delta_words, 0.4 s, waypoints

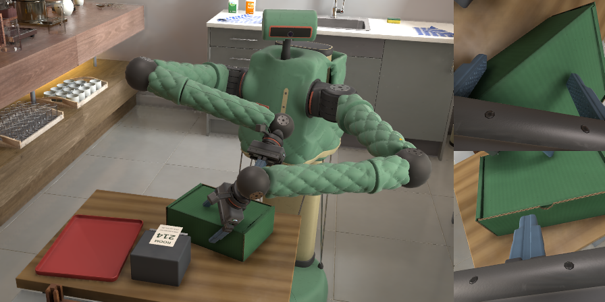R 105 749 1475, -43 56 -71, -85 0 52, 0. L -24 806 1306, -53 78 33, -18 -48 86, 107. Base. Camera 884, 1 41 91, 100 -3 0

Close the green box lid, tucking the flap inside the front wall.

R left 7 near 6 tipaway 1 ccw 2 tipleft 2 L left 2 up 4 near 2 tipaway 0 close 1 B500500500
